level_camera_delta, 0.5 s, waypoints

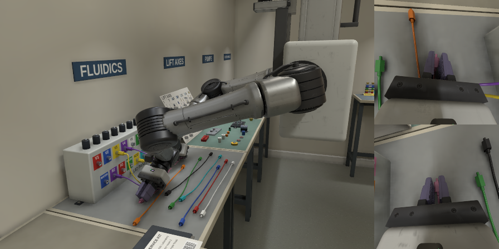R -33 472 1260, 30 57 76, 93 0 -37, 13. L -161 472 864, -45 57 -69, -84 0 55, 13. Base. Camera 494, -1 25 97, 100 2 0

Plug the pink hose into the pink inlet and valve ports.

R568463471500470500487 L559451482505527504487 B500500500
